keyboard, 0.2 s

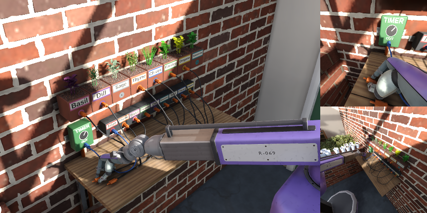R -231 864 872, -41 83 -38, -63 4 78, 0, tips 15 38 121, 16 61 122, 7 33 70, -8 29 65, -17 31 57. Base. Camera 878, 0 53 85, 100 0 0

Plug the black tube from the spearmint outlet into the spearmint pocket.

> w1 k4 e1 j5
